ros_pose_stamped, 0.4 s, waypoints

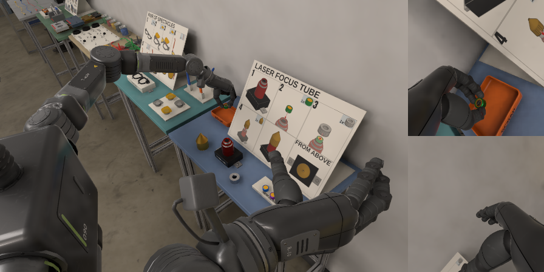R 469 -210 472, 59 79 -18, 80 -59 6, 96, tips 15 -12 123, 21 106 124, 4 106 125, -13 107 122, -28 104 102. L 547 508 64, 0 0 -100, -99 17 0, 12, tips 15 -34 124, 24 -61 125, 6 -60 125, -10 -43 56, -22 -42 51. Base. Camera 298 -415 756, 11 74 -66, 95 -27 -14
right_pose: {position: {x: 0.4691, y: -0.2103, z: 0.4722}, orientation: {x: -0.676, y: -0.362, z: -0.582, w: 0.270}}
right_gripper: {position: 0.0960}
right_thumb: {thumb_x: 0.0150, thumb_y: -0.0120, thumb_z: 0.1231}
right_index: {index_x: 0.0211, index_y: 0.1056, index_z: 0.1242}
right_middle: {middle_x: 0.0040, middle_y: 0.1063, middle_z: 0.1253}
right_ring: {ring_x: -0.0125, ring_y: 0.1067, ring_z: 0.1216}
right_little: {little_x: -0.0281, little_y: 0.1044, little_z: 0.1022}
left_pose: {position: {x: 0.5471, y: 0.5078, z: 0.0644}, orientation: {x: 0.645, y: -0.764, z: -0.001, w: 0.001}}
left_gripper: {position: 0.0121}
left_thumb: {thumb_x: 0.0152, thumb_y: -0.0335, thumb_z: 0.1237}
left_index: {index_x: 0.0242, index_y: -0.0613, index_z: 0.1255}
left_middle: {middle_x: 0.0057, middle_y: -0.0599, middle_z: 0.1249}
left_ring: {ring_x: -0.0098, ring_y: -0.0425, ring_z: 0.0560}
left_little: {little_x: -0.0219, little_y: -0.0417, little_z: 0.0512}
base: {forward: 0.0000, left: 0.0000, turn_left: 0.000}

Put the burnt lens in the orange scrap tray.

right_pose: {position: {x: 0.4693, y: -0.2103, z: 0.4721}, orientation: {x: -0.676, y: -0.362, z: -0.583, w: 0.270}}
right_thumb: {thumb_x: 0.0149, thumb_y: -0.0120, thumb_z: 0.1231}
left_pose: {position: {x: 0.5462, y: 0.5066, z: 0.0411}, orientation: {x: 0.645, y: -0.764, z: 0.000, w: 0.001}}
left_gripper: {position: 0.0000}
left_thumb: {thumb_x: 0.0167, thumb_y: -0.0425, thumb_z: 0.1206}
left_index: {index_x: 0.0230, index_y: -0.0552, index_z: 0.1236}
left_middle: {middle_x: 0.0058, middle_y: -0.0563, middle_z: 0.1236}
left_ring: {ring_x: -0.0098, ring_y: -0.0427, ring_z: 0.0557}
left_little: {little_x: -0.0213, little_y: -0.0409, little_z: 0.0520}
base: {forward: 0.0000, left: 0.0001, turn_left: 0.000}
